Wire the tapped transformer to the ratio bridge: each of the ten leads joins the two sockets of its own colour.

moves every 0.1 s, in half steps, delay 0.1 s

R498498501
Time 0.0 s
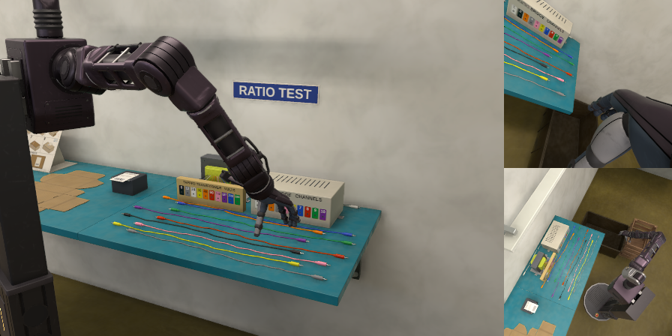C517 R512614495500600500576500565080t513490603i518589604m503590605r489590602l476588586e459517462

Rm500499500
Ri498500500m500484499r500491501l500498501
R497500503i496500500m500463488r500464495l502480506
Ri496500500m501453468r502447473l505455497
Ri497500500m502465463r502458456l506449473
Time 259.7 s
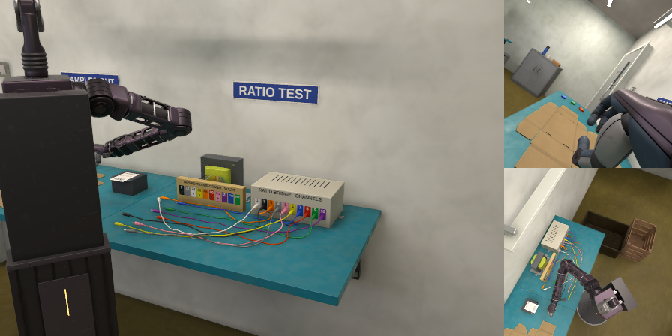C517 R334627680439578515434439544009t515524590i515555591m506536562r492533555l482533550e434586641

R514484550485554530500e494572443
R540500552480558523500e497570432
R569520551476562516500e499566420
R595540541471564509500e503558411
R616556528467562502500e505548404
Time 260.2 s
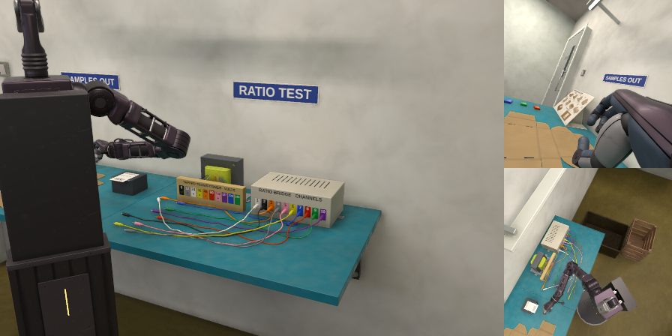C517 R343627693436569534475440576009t515524590i515555591m506536562r492533555l482533550e434601625

R633568509463558497500e508538401
R644574491460554492500e509528398
R649576473459548490500e510516400
R648572456461544490500e510506402
R641564444463538489500e510498406
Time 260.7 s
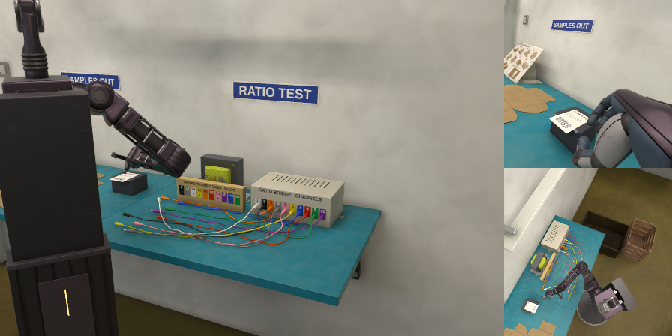C517 R377644692455582534512468594009t515524590i515555591m506536562r492533555l482533550e436607601

R630554435465532490500e508494415
R619542432468528492500e506488422
R605532434470522493500e506484433
R586522441475518493500e505484446
R569516448481514494500e505486456
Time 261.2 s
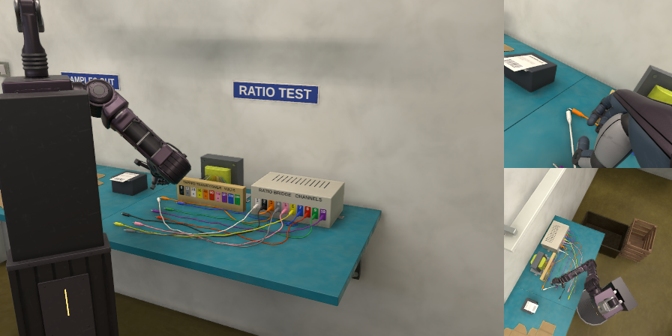C517 R408656676467593519534492594009t515524590i515555591m506536562r492533555l482533550e438603583

R552510460485510494500e503488465
R534504474491506497500e501490479
R517502486
hold
hold
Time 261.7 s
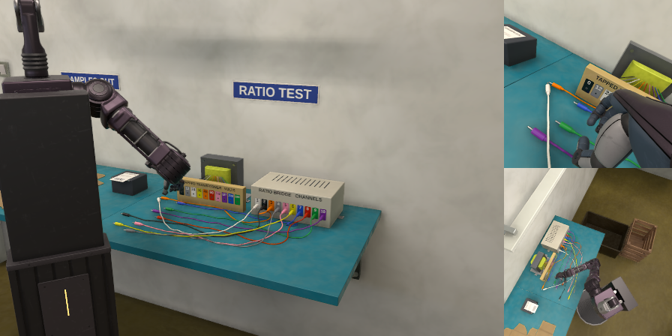C517 R418657668471595513539500592009t515524590i515555591m506536562r492533555l482533550e439601578

hold
hold
hold
R497498503
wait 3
R501508508500502500500
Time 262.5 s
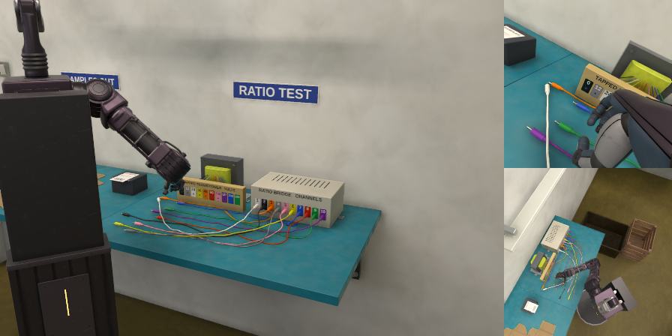C517 R418657669471595513539500592009t515524590i515555591m506536562r492533555l482533550e439601578

R504520513501502504500
R510536524502502508500
R514546529504500511500
R516552535506500511500
R515552533506500511500
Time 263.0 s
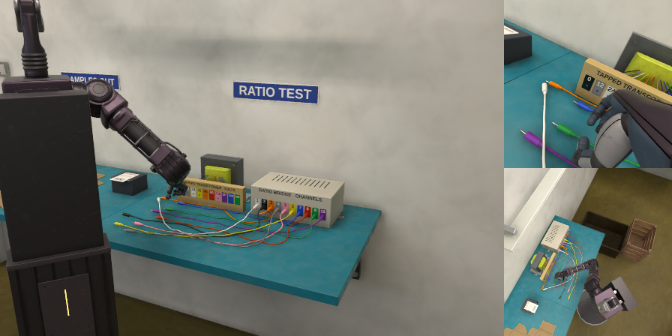C517 R421666674465592515540500592009t515524590i515555591m506536562r492533555l482533550e439603584

R511542528505500509500
R506528519504502507500
R503514510
hold
R498500501
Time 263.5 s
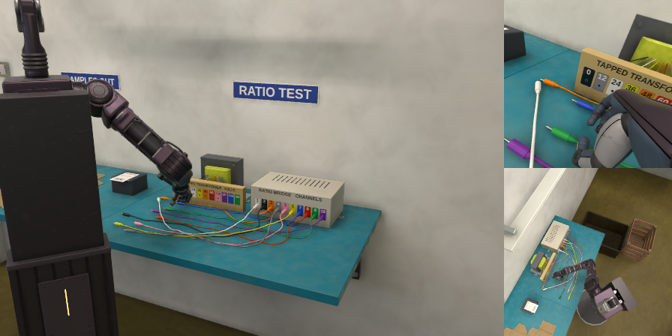C517 R422672679460590518541500591009t515524590i515555591m506536562r492533555l482533550e438604589

hold
hold
R489506506
R480514509
R470524512500502500500
R466530513
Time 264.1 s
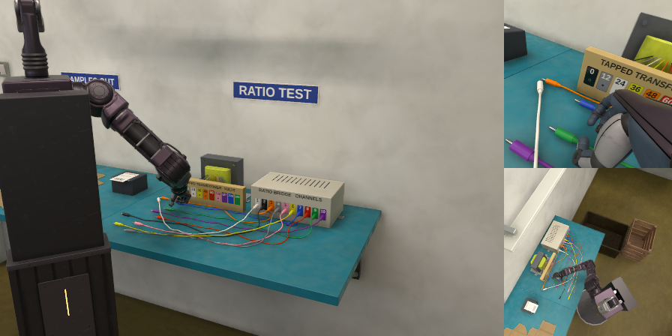C517 R420675680460590518541500591009t515524590i515555591m506536562r492533555l482533550e436608590

R472530511
R485528507
R494526502
R498522501
R497514499
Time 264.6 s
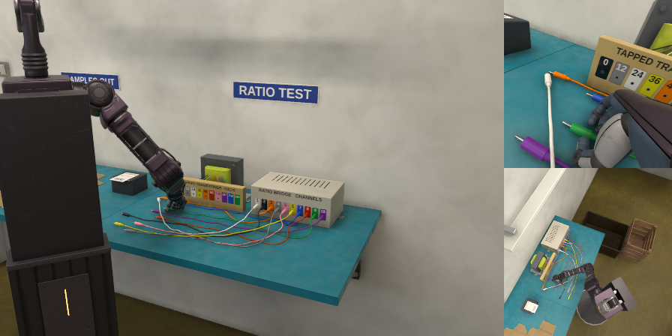C517 R416682682460590518542500591009t515524590i515555591m506536562r492533555l482533550e431612593

hold
hold
hold
hold
Rt499504501i500496501
Rt500504501
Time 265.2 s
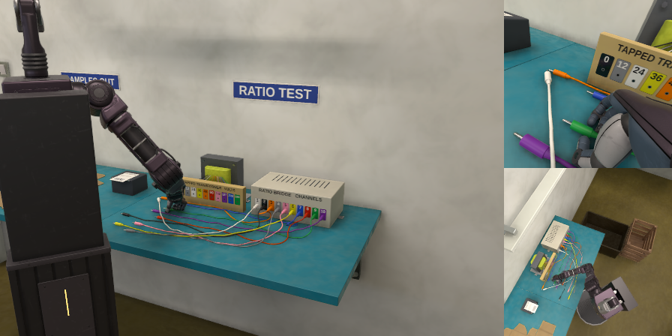C517 R416682682460590518542500591009t515524590i515555591m506536562r492533555l482533550e431612593

Ri501495500
Rt500503500i501495500
Ri501495500
Ri500495500
Rt500500499i500498499
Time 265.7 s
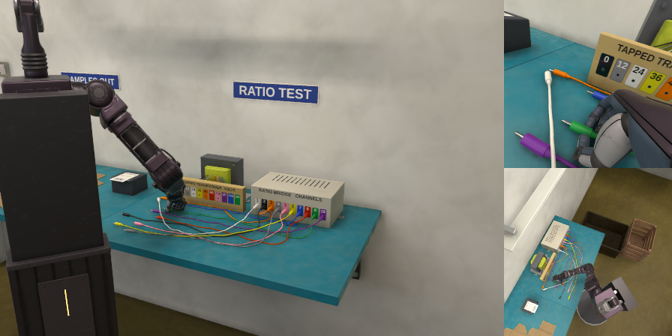C517 R416682682460590518542500591003t515527591i516548592m506536562r492533555l482533550e431612593

R498504501t500504498i501496497m500500498r499501499l500500499
Rt500508496i501493495m500500497r500500497l501500498
Ri501493496
Rt500509497i501492497m500500497l501500498
Rt500509497r500500498l500500498
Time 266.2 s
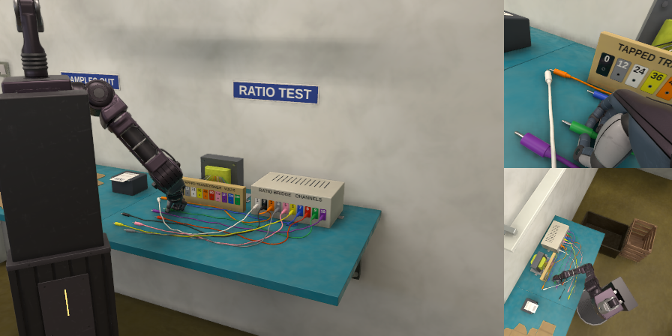C517 R416682682460590518542500591002t515527589i516547591m506537559r492533553l483533548e431612593

R500500500m500500497r500500498l500500498
R498498501t500510496r500500498l500500498
R500496500m500500497r500500498
R502486499498504501500t500508497i501493497r500500498l500501498
R507474496498510501500t501505498i501496497m500500498r499501498
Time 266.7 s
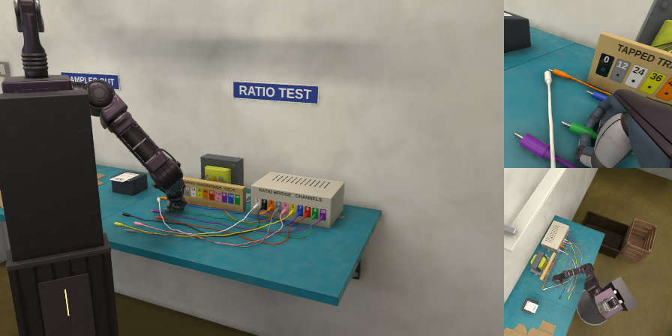C517 R416682682460590518542500591001t514528590i515547592m506537555r492533550l483533545e431612593

R514464491497520503500t501504499i501496498m500501498
R525462486495528504500m500501499l500501500
R536466482496536506500r500501500l500501500
R546476479495538504500m500500501
R554484478495540504500t501505498r500501500
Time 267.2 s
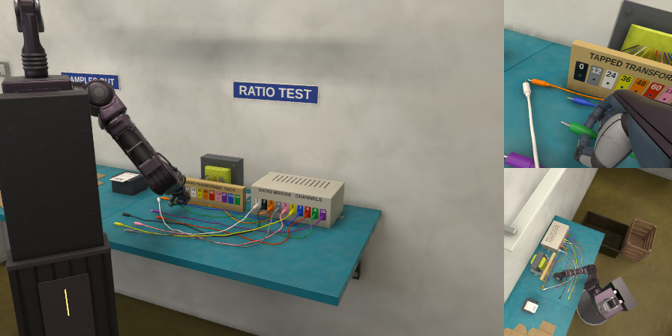C517 R422674679462589523560505580002t515527591i516547592m506538553r492534548l482534544e428614586

R556490478497540503500t501504498r500501499
R555494476499540503500t501505498
R557496475499542503500t500504498
R557496475500542500500e474514490
R558496477502542499500t501505497i501495497
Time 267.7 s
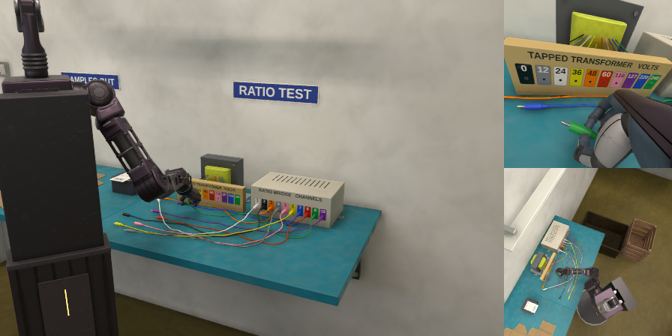C517 R438672673470589534585508553002t515527590i516547592m506537554r492535548l482535544e420618580

R556496478501540497500t501506497i501494496m500500499l500500499
R555496476503540497500t501505498i501495497r500501499
R554496478503540495500i500496498
R556496478502540493500
R554496478501540491500
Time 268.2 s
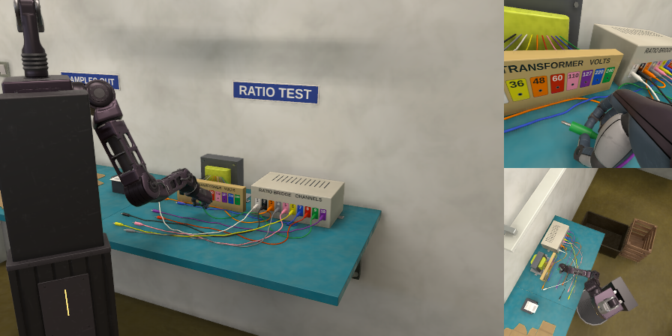C517 R453671668485589544597505522002t515527590i515547592m506537553r492536547l482535543e412622580

R554496478503540489500t501504498
R553496483502540487500t500505498
R553498487500540487500t500506498i501494497
R551500494499540485500t500507497i501493496
R551502500499538485500t501508497
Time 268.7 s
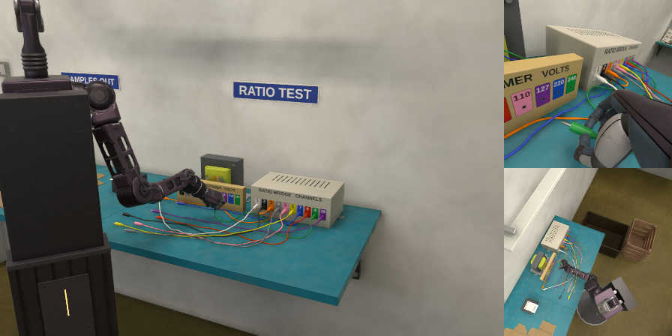C517 R466670664506588546600497492002t515527590i515547592m506537553r492536547l482535543e406625585

R549504507498538486500t501509496i501492495e492506568
R549504514498538486500i502492495e501500575
R544504517496534489500
R536504520498528492500
R521502514499518496500t501507497i500493497l500501500
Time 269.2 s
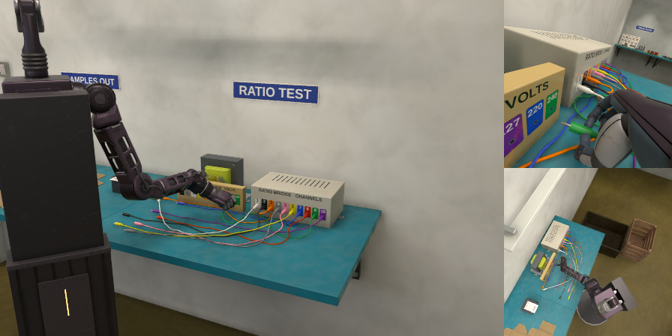C517 R479672667530587539591486461002t515528590i517547591m506537553r492536547l482535543e405626604

Rt501505498i499496498
Rt501504499
Ri501496498l500500501
R497498499500500500500r500500501
R498498501m500500501l501499501
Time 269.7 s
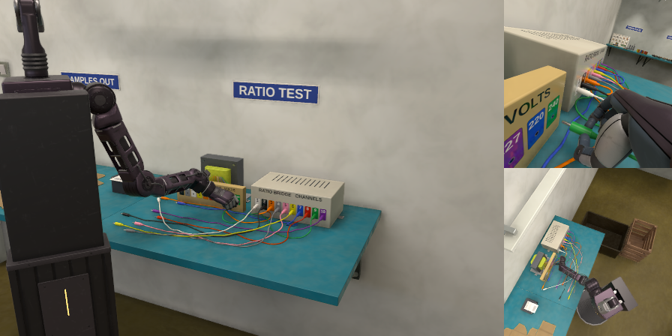C517 R480672667532587538590486458002t515527591i516547592m506537553r492536547l481535543e405625607

R501500502
R505500509500502500500
R508502512
R507500515500502500500
R504500511
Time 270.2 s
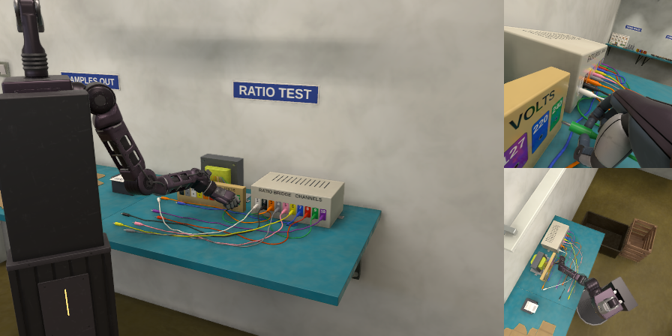C517 R482672669532587537589486457002t515527591i516547592m506537554r492536548l482535544e406624610

R503498510
R502498506
R502500506
R500500506
hold
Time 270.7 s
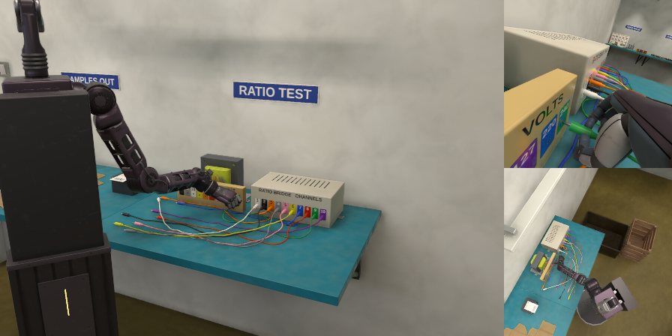C517 R483672671532587537589486457002t515527591i516547592m506537554r492536548l482535544e407623612

hold
hold
hold
R498496501
R499496503t501508496i501493496r500499500
R501496504t502512494i502490494
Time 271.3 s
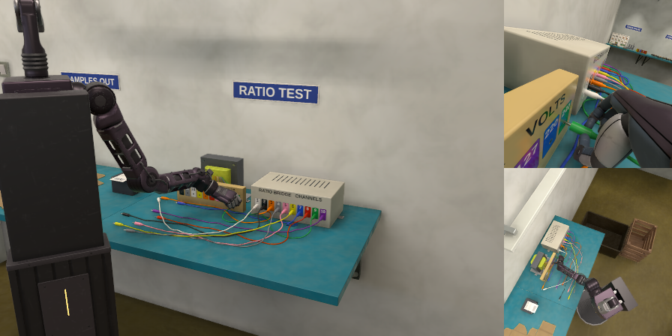C517 R483672672532587537589486457002t515527591i516547592m506537554r492536548l482535544e407623612

R502498506t502513493i502489493
R502498506i503488493m500500499r500501499l500500499
R501498508t502515492i503486492
R501498510t503518490i504484489
R501500510t503520488i504482487l500501500
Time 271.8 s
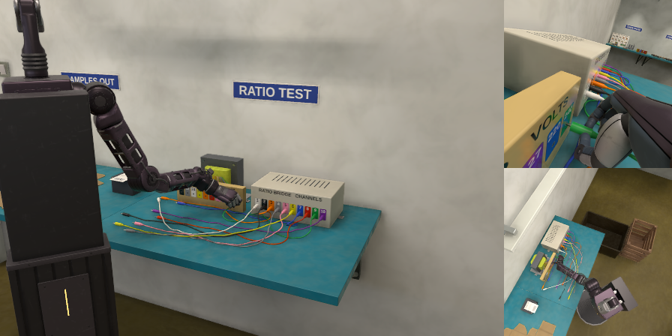C517 R483672673532587537589486457001t515528590i515547592m506537553r492536547l482535543e408623614

R502500512t504522486i505480485
R504498513t504524483i505478482
R507498515t505525483i506477481
R507498515
R505498515t505525482
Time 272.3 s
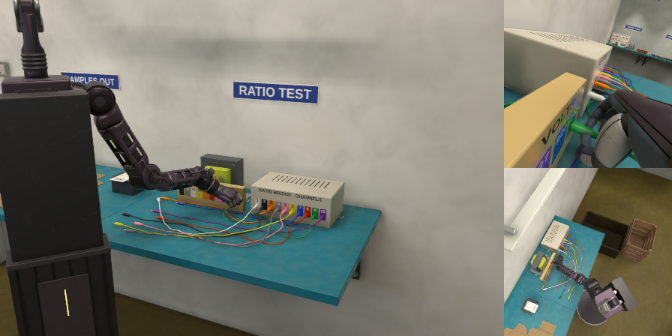C517 R484672674532587537589486457001t514529590i515547592m506537553r492536547l482535543e409622616

R506498517
R504498520
R502498520
R504498520
R504496518t506524483i506476480
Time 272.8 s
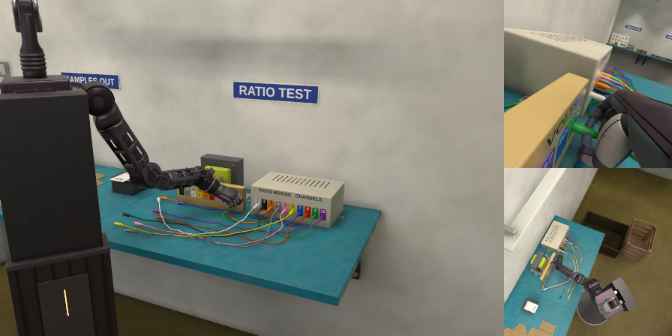C517 R484672675532587537589486456000t513530590i515547592m506537553r492536547l482535543e409621617

R506496517
R507498515
R504498511
R502498508
hold
hold
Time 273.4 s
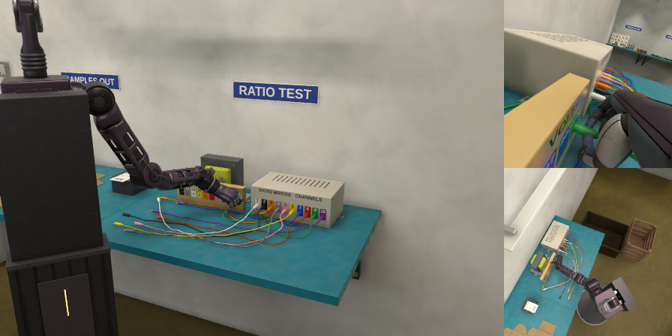C517 R484672675532587537589486456000t512530589i515547592m506537553r492536547l482535543e409621617

hold
Rt503513493i503486491
Rt500500499i500499500
R501498510t500498500i500502500
Rt501496500i500504500
R499500503500500500500t501494501i499507499m500499502r500500501l500500501
Rt502494501i499507499m500500505r500498505l501498503
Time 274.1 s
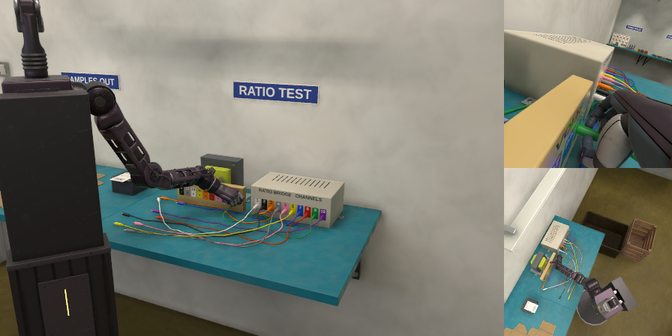C517 R485672677532587537589486457005t512526589i515550592m506537553r492536547l482535543e409621617

Rt502499501i499504500m500499506r500499503l500499503
Ri500501500m499500505r500497504l500498504
R495492497t501502500i500499500m499500504r500498503l500499503
R494478494m500500503l500499503
R484460490498496501500m500500502r500500502
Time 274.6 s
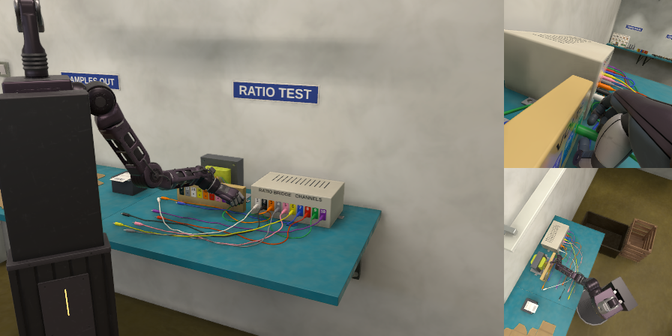C517 R485671676532587537589486457010t514524590i514555592m505536561r492533553l482533548e409622616

R472446490497490503500r500501502
R454444500493482504500
R435454513489474506500
R424468525487466506500l501500501e487510473
R419478528489462506500e491508471
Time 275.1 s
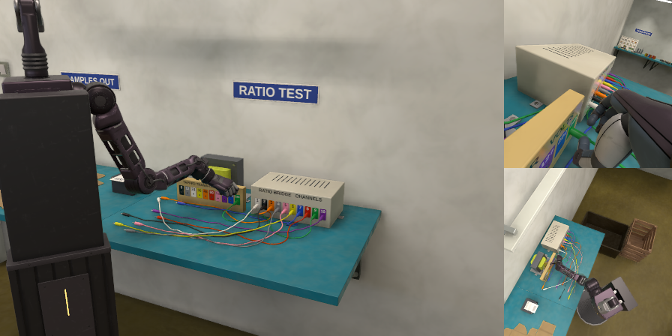C517 R474660676524590536594487470009t514524590i514555591m505536562r492534555l482533550e404625609

R419486528494462506500
R417492529496460506500
R415500530497460505500
R417506529499460503500
R418516527501460504500e503502470
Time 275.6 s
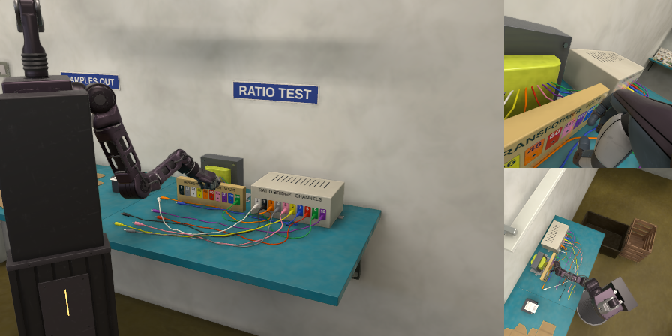C517 R454658683508593537599490502009t514524590i514555591m505536562r492534555l483533550e401627603

R420528526506460504500e521496466
R426542524506464504500e520496470
R433554522508468506500
R447554517508474506500
R459544511508480504500
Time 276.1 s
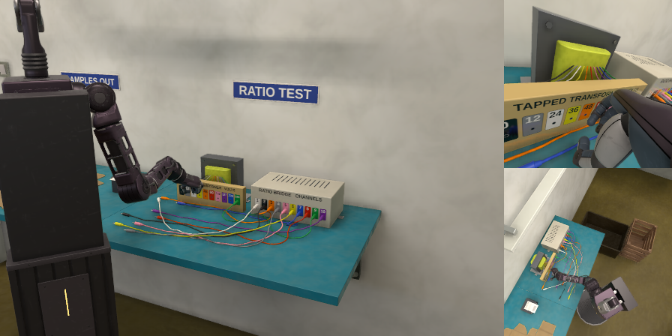C517 R436667689494591541595492531009t514524590i514555591m505536562r492534555l483533550e402627597

R475528508505486503500
hold
hold
hold
hold
